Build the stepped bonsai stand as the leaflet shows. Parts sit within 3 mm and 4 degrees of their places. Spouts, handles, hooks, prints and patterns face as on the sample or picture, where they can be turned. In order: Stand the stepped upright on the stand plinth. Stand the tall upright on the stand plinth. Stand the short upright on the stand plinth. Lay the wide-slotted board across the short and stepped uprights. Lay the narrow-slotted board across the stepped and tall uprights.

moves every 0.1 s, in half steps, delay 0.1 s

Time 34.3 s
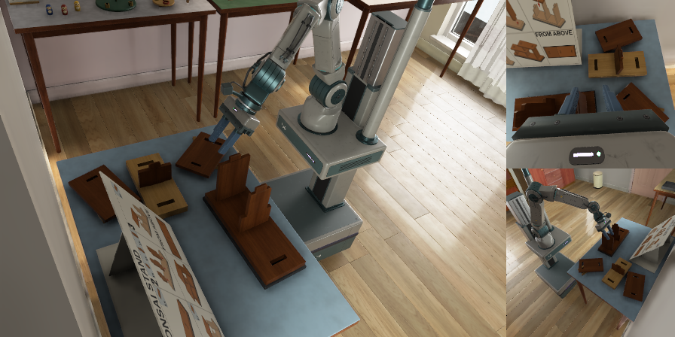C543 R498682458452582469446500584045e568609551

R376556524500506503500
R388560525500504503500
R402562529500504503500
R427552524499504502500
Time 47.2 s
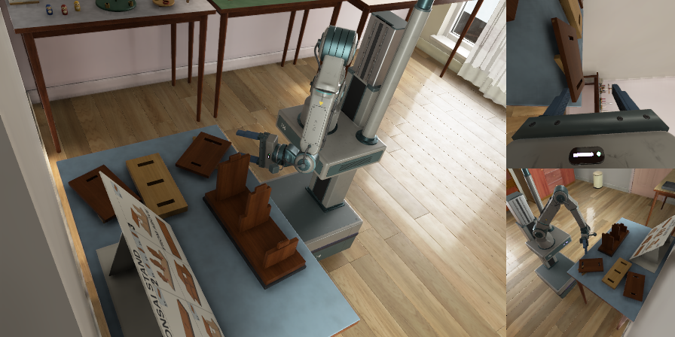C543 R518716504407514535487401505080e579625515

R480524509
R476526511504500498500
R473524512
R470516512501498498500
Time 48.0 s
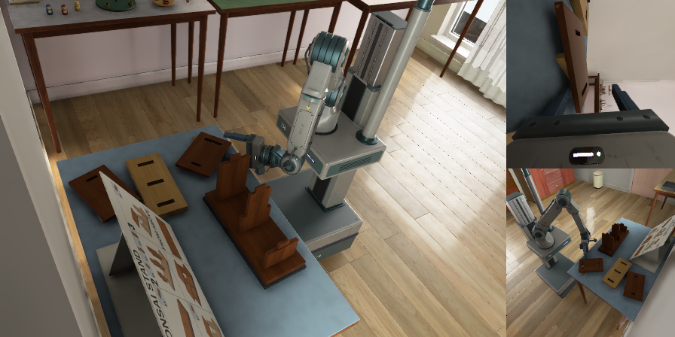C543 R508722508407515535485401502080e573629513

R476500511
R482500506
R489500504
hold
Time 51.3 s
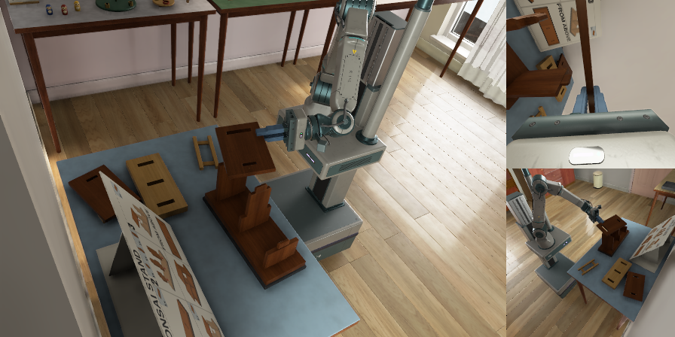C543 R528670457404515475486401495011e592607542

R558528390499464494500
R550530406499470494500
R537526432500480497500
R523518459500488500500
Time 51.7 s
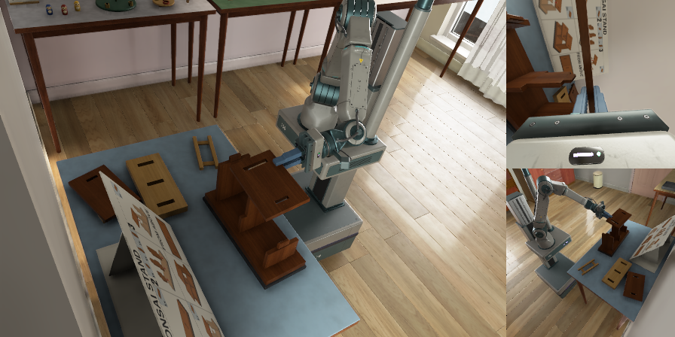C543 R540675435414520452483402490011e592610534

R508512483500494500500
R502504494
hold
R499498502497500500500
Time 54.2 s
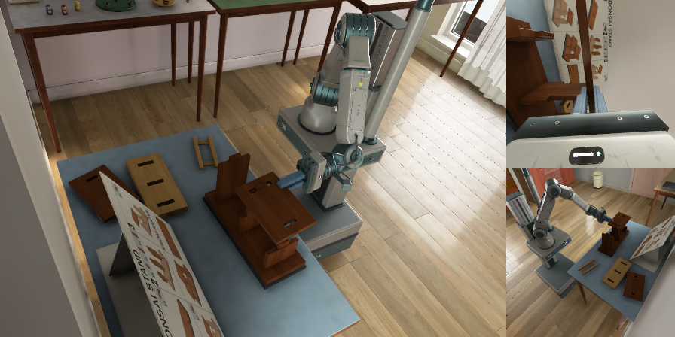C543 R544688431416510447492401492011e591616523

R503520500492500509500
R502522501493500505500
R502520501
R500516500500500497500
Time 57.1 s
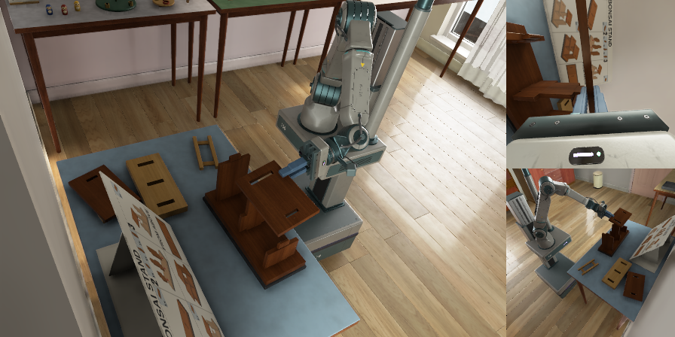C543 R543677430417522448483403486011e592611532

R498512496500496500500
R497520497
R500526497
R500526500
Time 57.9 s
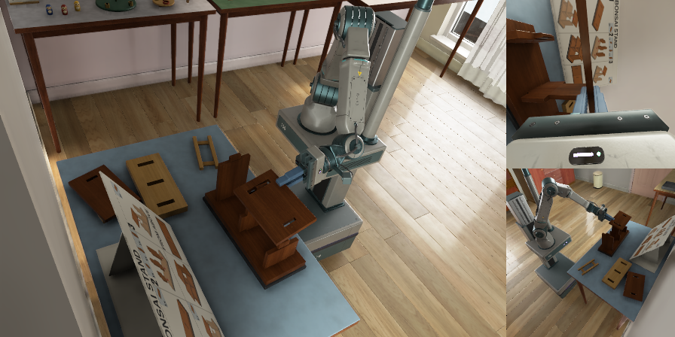C543 R543685429418522447483402486011e591613528

R505514504497498503500
R506512502495498506500
R506514502492500509500
R506518502491502511500
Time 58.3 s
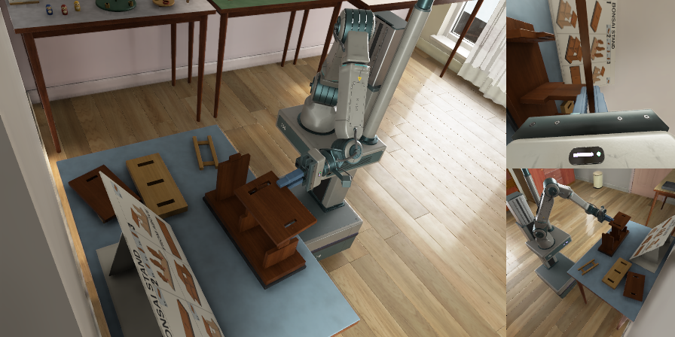C543 R543687430418516445489401488011e591615526

R503522503490500512500
R502518501488500511500
R502520501492500507500
R502520501496500502500
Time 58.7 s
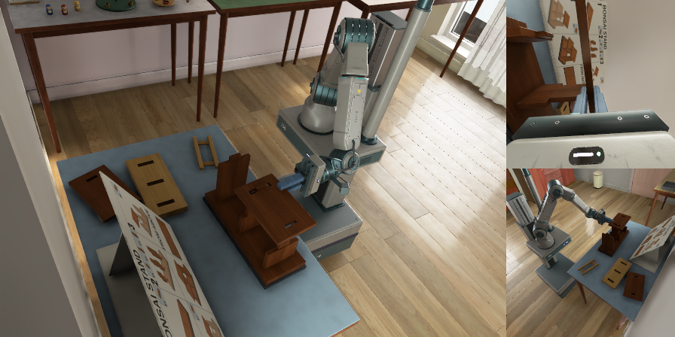C543 R544689430417503445499400496011e591619520

R502522501498500499500
R500524500
hold
hold
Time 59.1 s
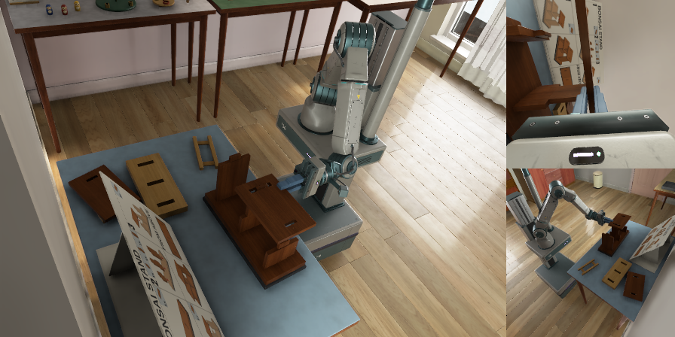C543 R544689430417498445504400498011e591620517

hold
R503520500
R503516500
R503506500
R504496501
R503484503503500493500
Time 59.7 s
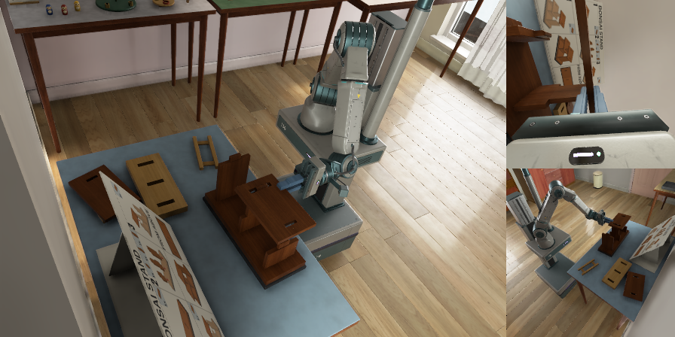C543 R544689430417499445503400497011e591620518

R502472501503500493500
R499464502503500493500
R497466500506500489500
R497468500507500488500
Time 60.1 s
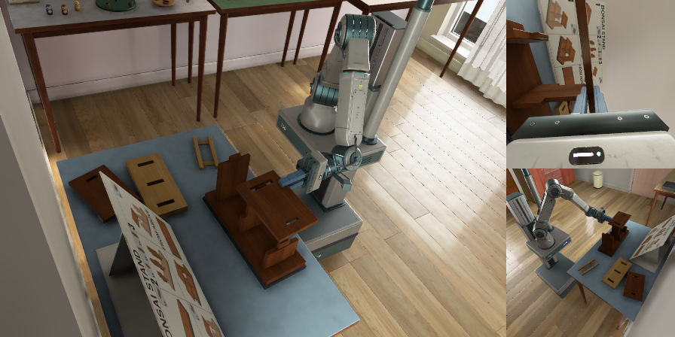C543 R544685430417506445497400494011e591616523

R496468499507500485500
R498472499506500487500
R498476499506500489500
R498480499503500493500
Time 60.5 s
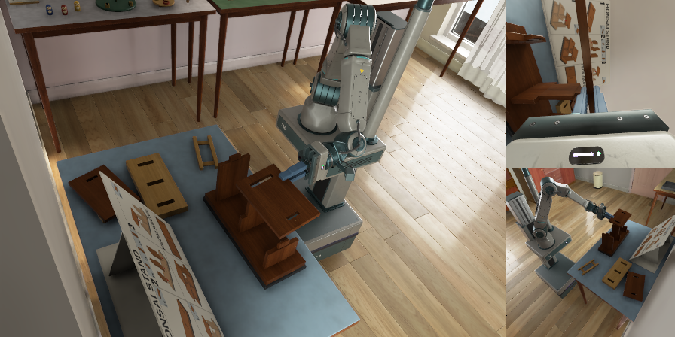C543 R544679430418518446487402488011e591612530

R498488499502500494500
hold
hold
hold
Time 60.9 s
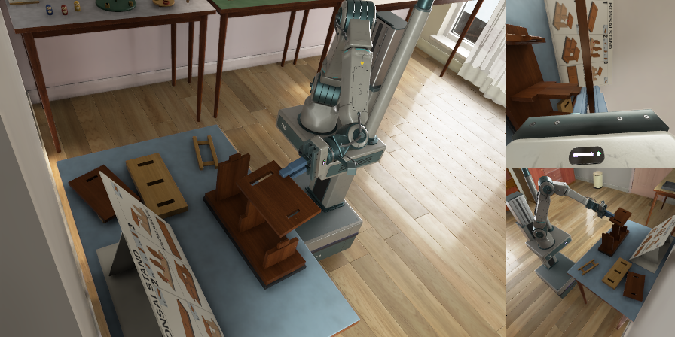C543 R543677430419523446482403485011e591611533

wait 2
R500500503
R500506503
R500512503
R502520501
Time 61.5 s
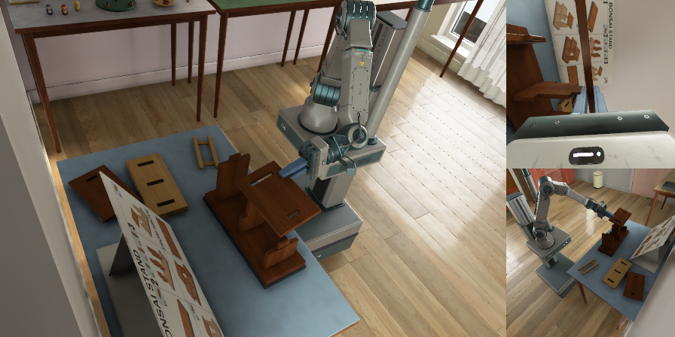C543 R543678430419523446482403485011e591611533

R502524501
R502526501
R500526500
R500524500
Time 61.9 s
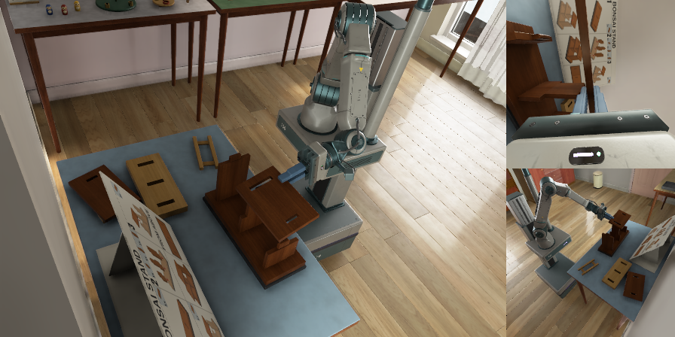C543 R544683430419523446482403485011e591612531

R502518501
R503512503
R505506504499502502500
R506508505499502502500
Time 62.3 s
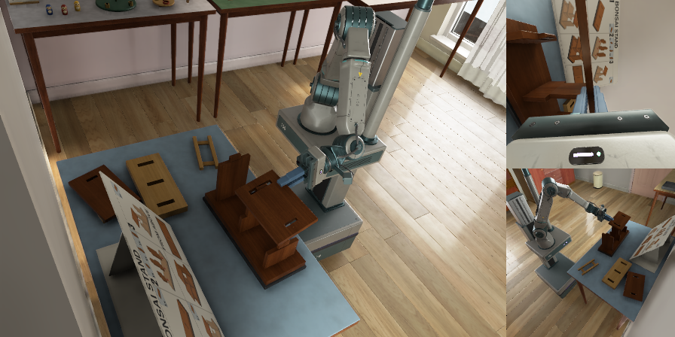C543 R544686430418522446483402486011e591613528

R506510505496500505500
R506514505494500508500
R507518503492500509500
R506516502490500512500
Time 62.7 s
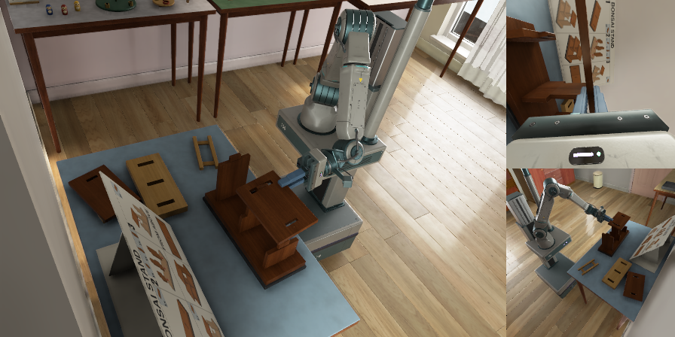C543 R545687431417514446490401490011e591615526

R503520503491500511500
R502522501491500508500
R500518500493500505500
R500520500496500502500
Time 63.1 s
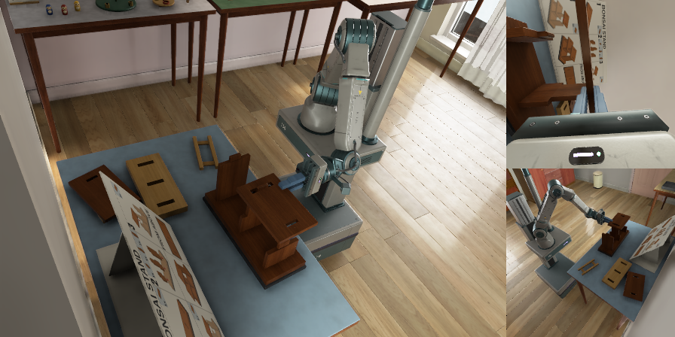C543 R545689431417501445500400497011e591619520

R500520500
R500516500
hold
hold
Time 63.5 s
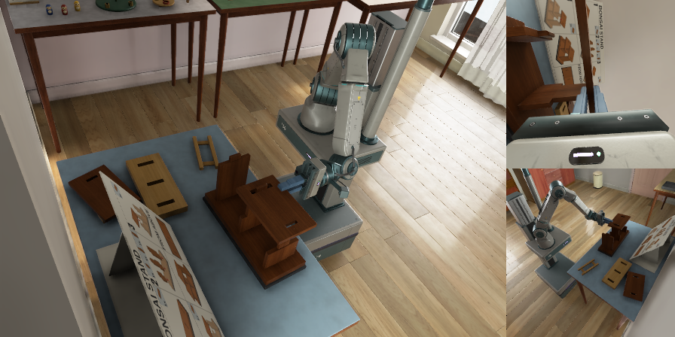C543 R545691431416498445503400499011e591621517

hold
R500508500503500493500
R500504500
R500492500
R500480500503500493500
R498466499503500493500
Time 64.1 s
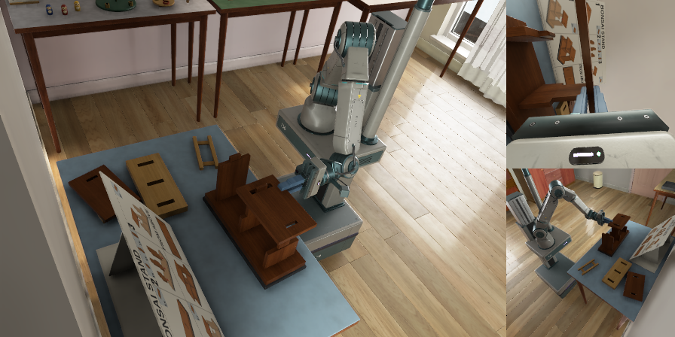C543 R545690431416501445501400497011e591620518

R497456500503500493500
R496450499505500491500
R496454499507500488500
R497466497510500485500
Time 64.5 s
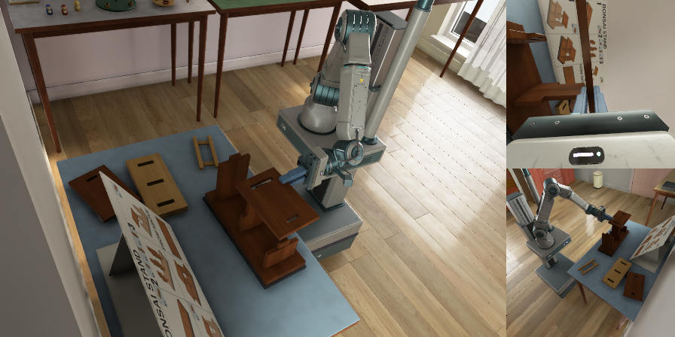C543 R544682430417511446492401492011e591615526

R498472499508500486500
R500478500505500491500
R498486499502500494500
hold
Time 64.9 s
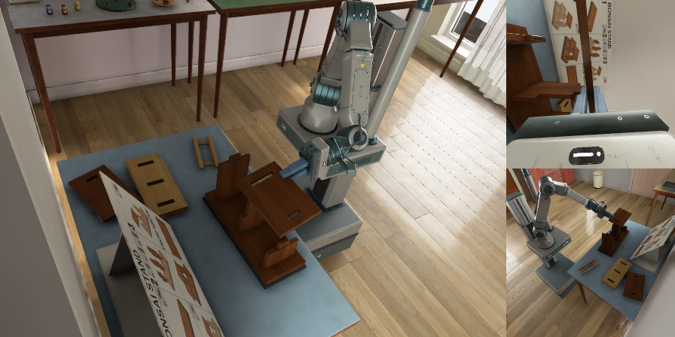C543 R544677430418521447484402486011e592611532

R499496502
hold
hold
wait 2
Re487500500
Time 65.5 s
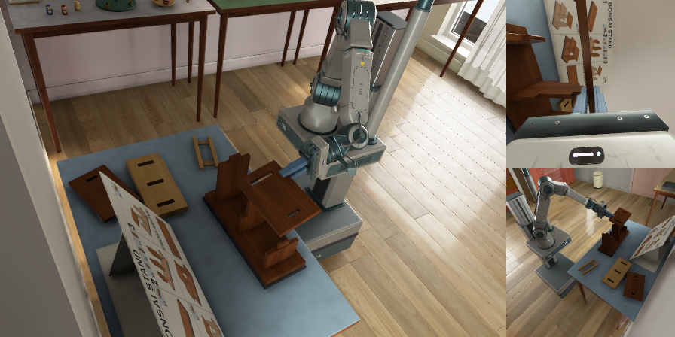C543 R544677430418522447483403486011e592611533

Re472502500
R500500500500500500500e459506500
Re456508501
Re454508499
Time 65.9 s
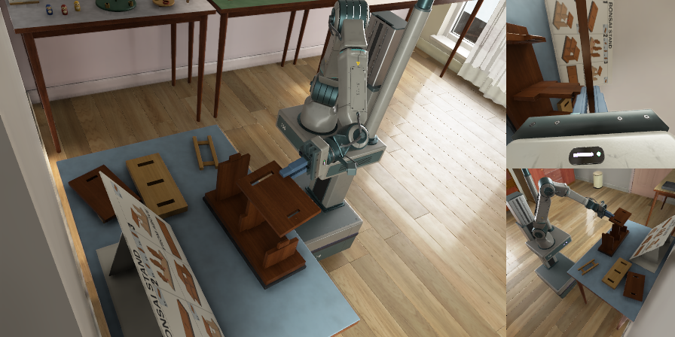C543 R544677430419523447482403485011e587611533

Re450510498
R500498500499500502500e448514497
R500500500e446518497
Re441520496
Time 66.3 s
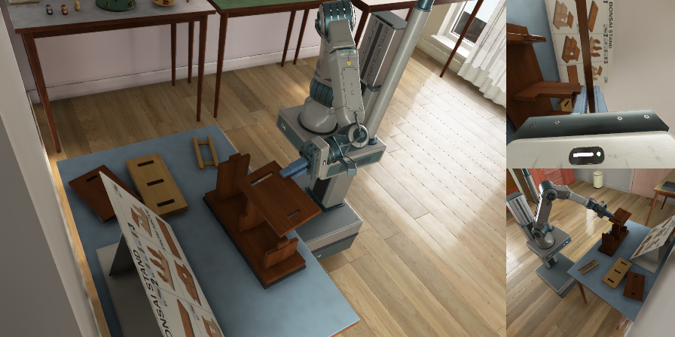C543 R544677430418523447482403485011e577613533

Re437524496
Re435528494
R500500500e434534493
R500500500e431540491
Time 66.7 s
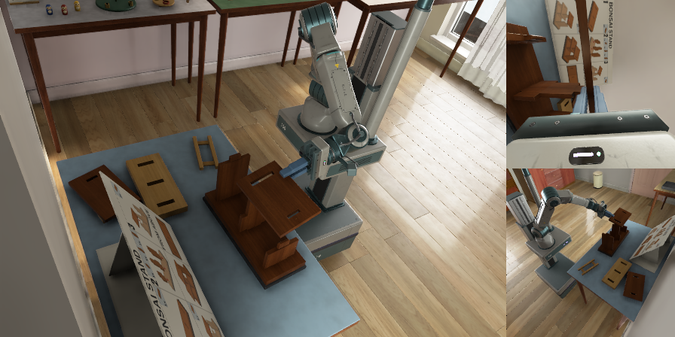C543 R544677430418523447482403485011e565618532

Re438540491
hold
hold
hold
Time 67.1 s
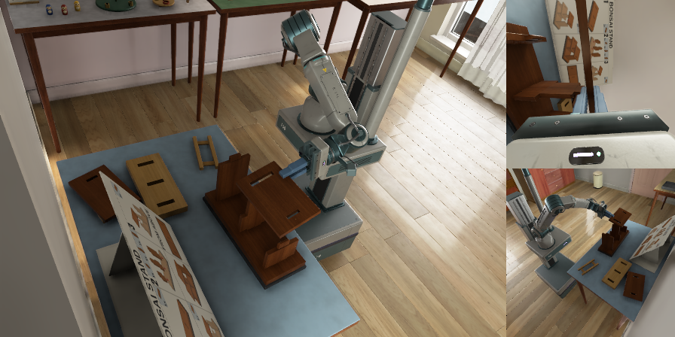C543 R544677430419523447482403485011e554625531

hold
hold
R498500499
R497504497497502500500
R498510496
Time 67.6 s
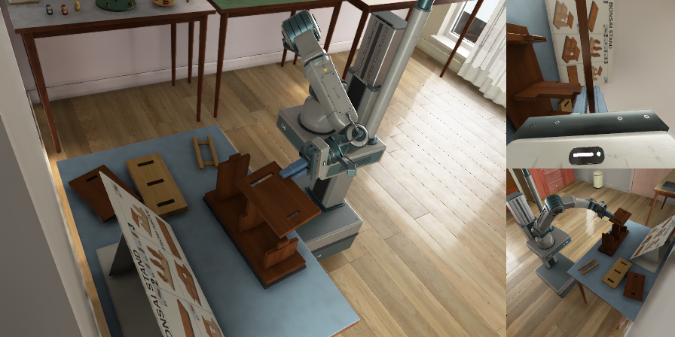C543 R543677430418523447482403485011e554625531

R500516497496502502500
R500520497
R498524499
R500524500e490516487
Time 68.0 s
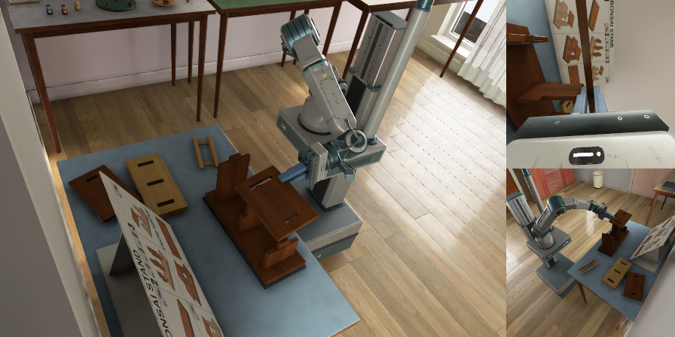C543 R543681429418521447483402487011e554627528

R502520501
R503516503
R505510504499500502500
R506508505496500505500
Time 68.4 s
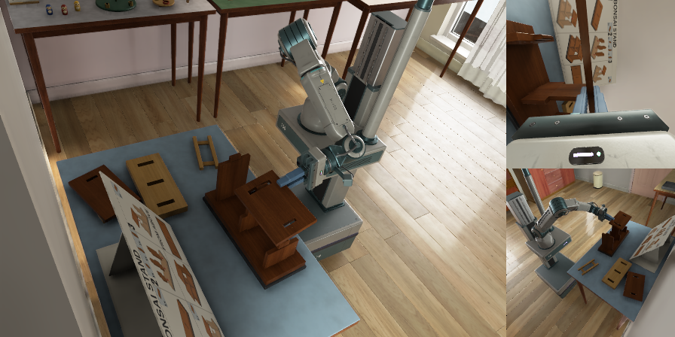C543 R543685429417521448483402487011e552629526

R505510504495500506500
R503512503492500509500
R502512501490500512500
R502516501489500514500
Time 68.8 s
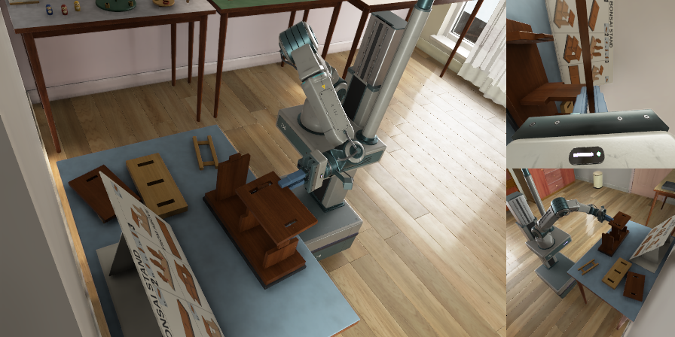C543 R544686430416513447490401491011e553630524

R502518501491500511500
R500518500495500506500
R500520500
R498524499500500497500
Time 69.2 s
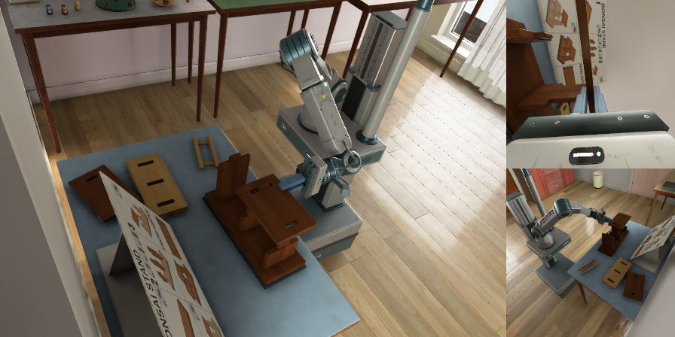C543 R544688430416502446499400497011e554634519

R498530499
R498534499
R498536499
R498538499
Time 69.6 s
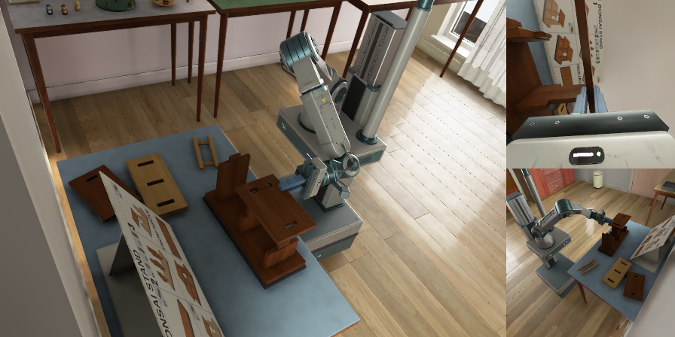C543 R544689430416498446504400498011e554635517

R500540500
hold
hold
hold
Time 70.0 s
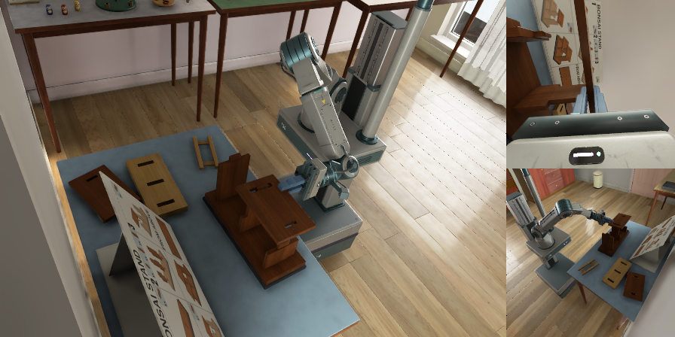C543 R544689430416496446505400499011e554635517

R500530500
R500520500504502483500
R500508503503502484500e490496512
R500498503
R502496504499500492500
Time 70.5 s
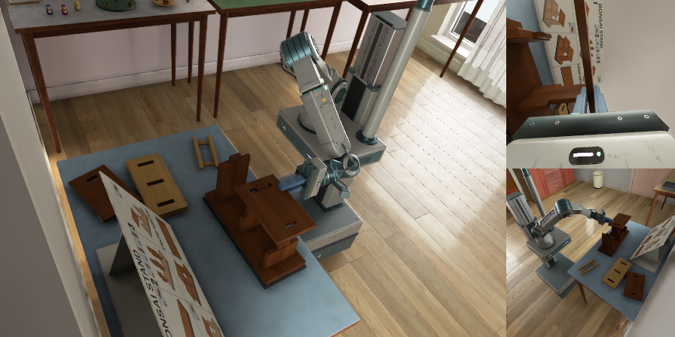C543 R544689430415500447501400498011e554635518

R505494504
R503494503497500500500
hold
hold
